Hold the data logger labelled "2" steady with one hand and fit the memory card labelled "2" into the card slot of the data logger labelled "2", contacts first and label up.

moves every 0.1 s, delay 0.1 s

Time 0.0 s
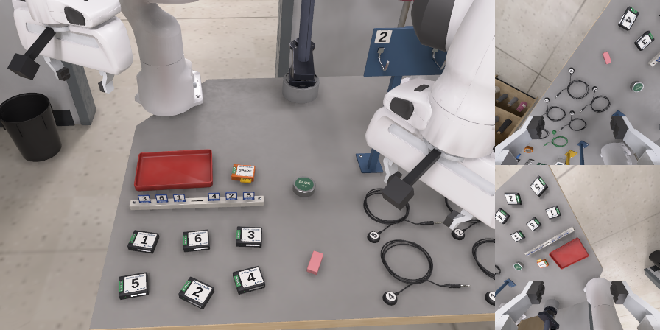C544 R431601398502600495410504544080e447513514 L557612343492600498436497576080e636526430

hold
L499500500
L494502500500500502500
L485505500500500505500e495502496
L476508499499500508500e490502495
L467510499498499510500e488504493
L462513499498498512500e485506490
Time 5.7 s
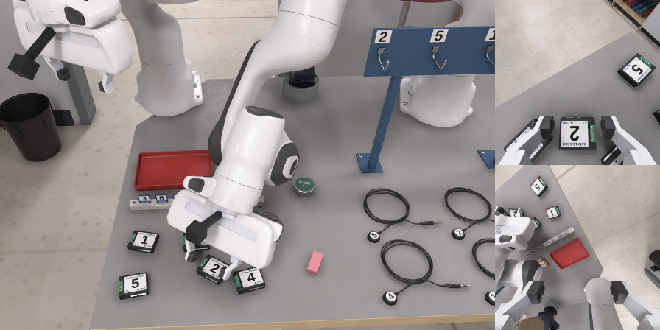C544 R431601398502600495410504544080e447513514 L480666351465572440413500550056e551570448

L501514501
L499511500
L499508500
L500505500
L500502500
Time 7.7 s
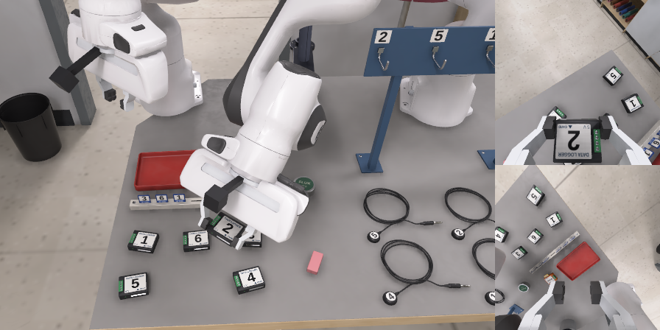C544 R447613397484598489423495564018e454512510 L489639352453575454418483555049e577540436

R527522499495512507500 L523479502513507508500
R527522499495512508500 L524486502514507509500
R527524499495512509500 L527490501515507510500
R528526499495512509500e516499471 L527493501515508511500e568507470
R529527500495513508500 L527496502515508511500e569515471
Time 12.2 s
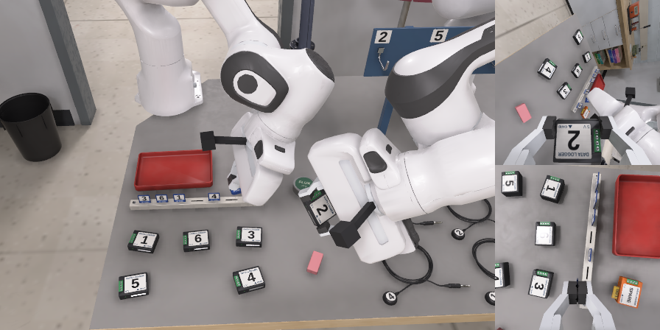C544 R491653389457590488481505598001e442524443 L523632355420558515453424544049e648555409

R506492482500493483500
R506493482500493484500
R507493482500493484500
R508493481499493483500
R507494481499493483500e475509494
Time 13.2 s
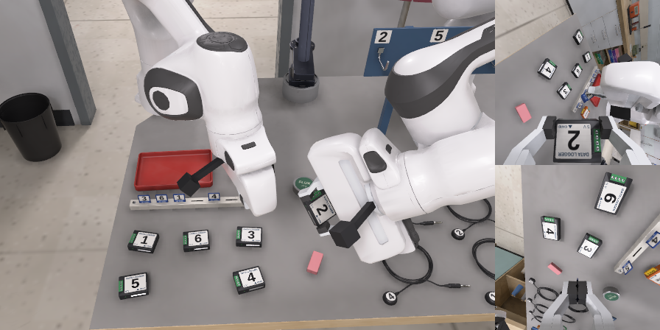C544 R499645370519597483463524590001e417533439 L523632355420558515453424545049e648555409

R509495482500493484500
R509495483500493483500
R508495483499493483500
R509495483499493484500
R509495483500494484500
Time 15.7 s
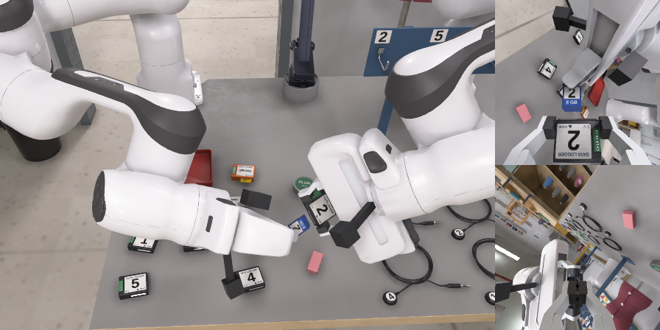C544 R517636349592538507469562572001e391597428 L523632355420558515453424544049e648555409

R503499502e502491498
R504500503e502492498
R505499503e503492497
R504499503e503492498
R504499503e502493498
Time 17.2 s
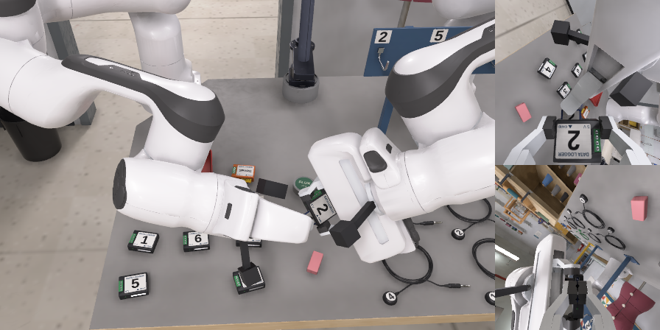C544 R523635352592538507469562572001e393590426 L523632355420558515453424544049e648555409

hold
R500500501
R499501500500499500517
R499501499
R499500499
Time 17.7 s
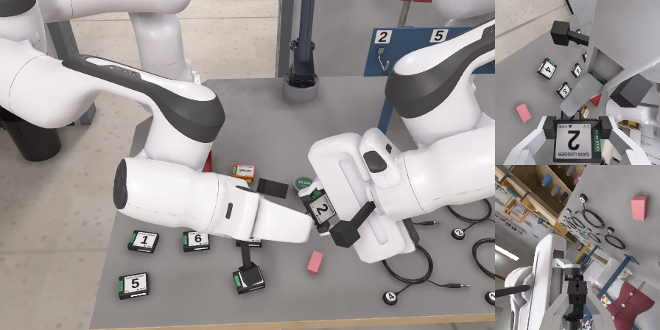C544 R523635352592538508468562572007e393591426 L523632355420558515453424544049e648555409

hold
R497500499
R486501494500500502500
R472502487500500503500 L499500500
R460501482500501505500 L493499498497498497500e492496500
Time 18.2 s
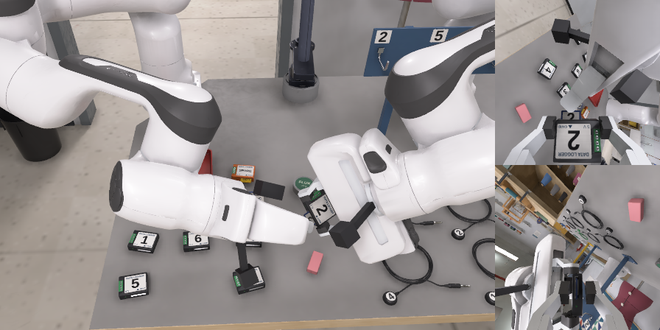C544 R518635350591540508467561572018e391589428 L523632355420558515453424545049e647555409

R454500482500500506540 L486497496494495494500e483491500
R452498483499500508540 L479495494491493492500e472485501
R451499484499500509540 L475496493489491491500
R451497484499500509540 L472496493488491491500
R450497485499500509537 L472497492488491490500
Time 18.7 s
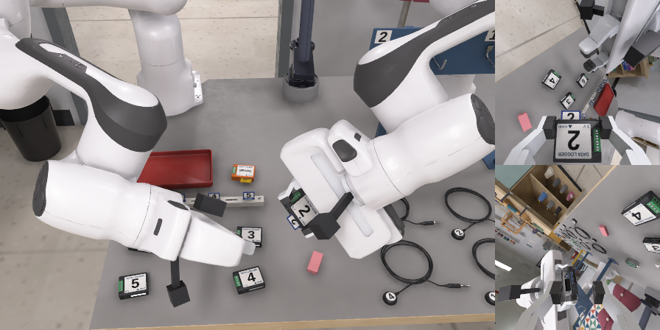C544 R492635341585552507459557571050e385580435 L513630352428569497439437548049e630546411

R451496485499500509500 L473499492488490490500
R452496486500500509500 L473500492487490490500
R458496488500500509500 L474501492487490490500
R466497490499500508500 L475502492488490490500
R476498493499500505500 L475505492488491490500e438501532
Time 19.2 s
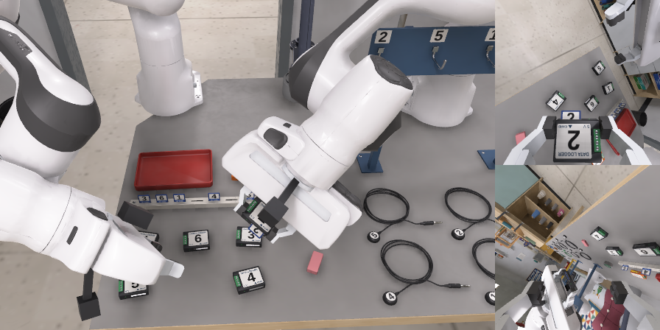C544 R467633334575566506450550571079e384572439 L498632348444578471421461547049e596538423

R483499495500500503500 L475508492487491491500e441509531
R492499498500500502500 L475515493487491491500e440519533
R497499499 L474521493487491491500
R500500500500500501500 L475529493488491491500
L476536493488492492500
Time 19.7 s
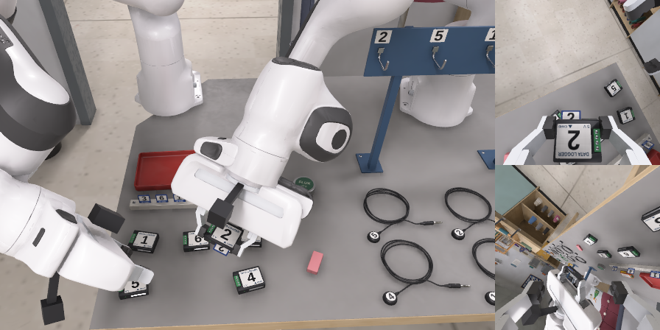C544 R460633332572569506448548571079e384571439 L484641343465577447409485538049e565550439

L480542495490494493500
L485546498492496495500
L492544499494497497500
L496540500
L498530499498500499500
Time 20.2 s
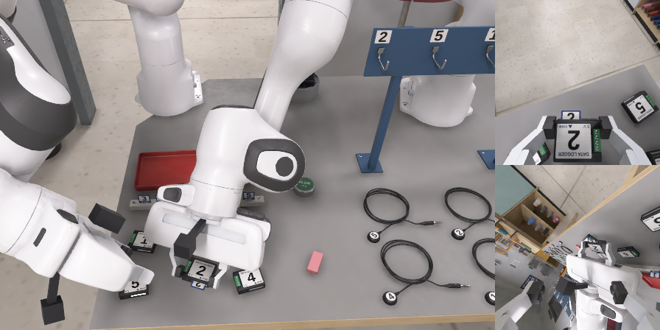C544 R460633332572570506448548571079e384570439 L476664342479573435405499530049e551575446

L501521498
L500512500
L501506500
L500502500
hold
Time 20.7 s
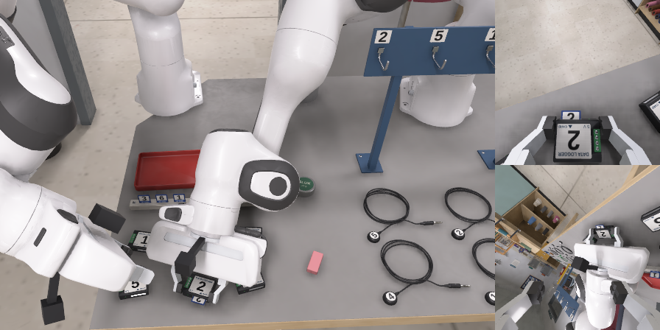C544 R460633332572570506448548571079e384570439 L476672341479572434405500530049e550581445

hold
hold
L500500500500500500512
hold
hold
hold
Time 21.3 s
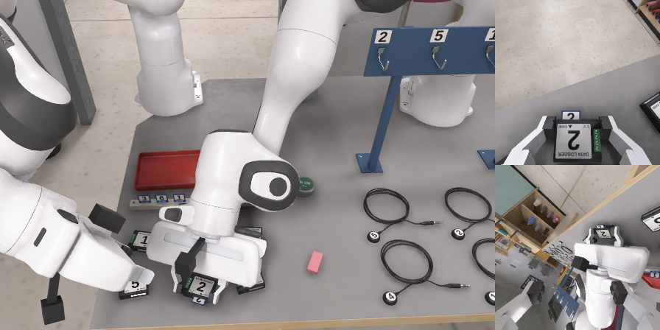C544 R460633332572569506448548571079e384570439 L476672341479572434405500530060e550581445

L500498500
L501489501
L501477502
L501462506e502469511
L503457510501500500518e503463515
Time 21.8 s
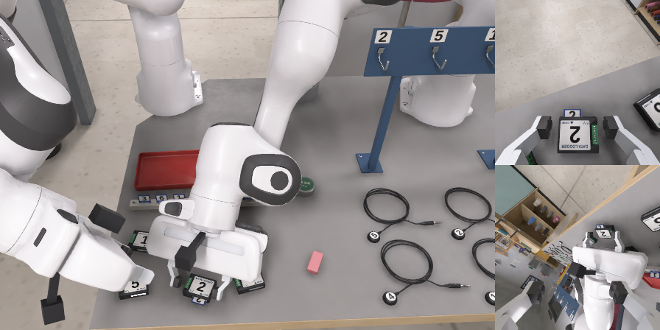C544 R460633332572569506448548571079e384571439 L476665342479572433405500530061e550573448

L502462511e504467514
L504476508e504478510
L502490505e502490505
Le500498502
hold
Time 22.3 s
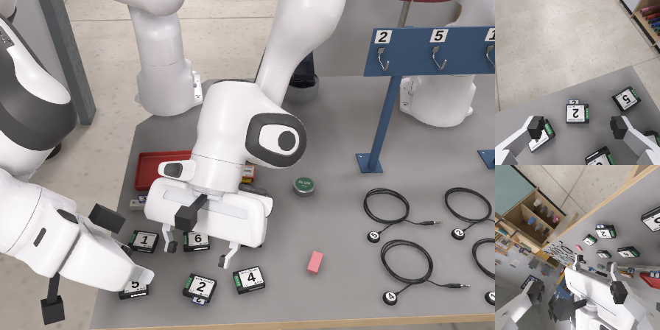C544 R460633332572569506448548571079e384570439 L477651346479572434405500531079e552562452

hold
hold
hold
hold
hold
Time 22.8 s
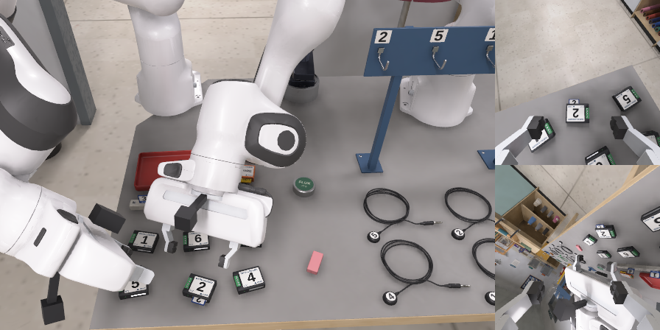C544 R460633332572569506448548571079e384570439 L477651346479572434405500530079e552562453

hold
hold
hold
hold
hold
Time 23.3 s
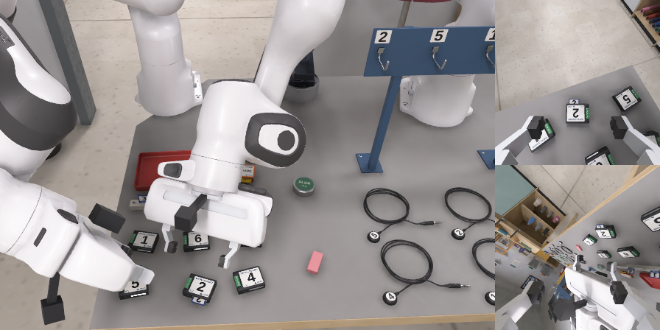C544 R460633332572569506448548571079e384570439 L477651346479572434405500530079e552562453

hold
hold
hold
hold
hold
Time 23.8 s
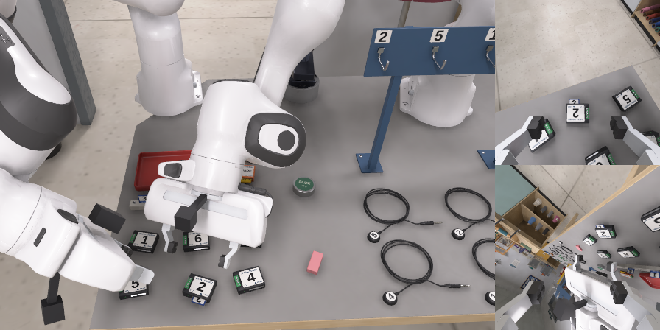C544 R460633332572569506448548571079e384570439 L477651346479572434405500530079e552562453

done
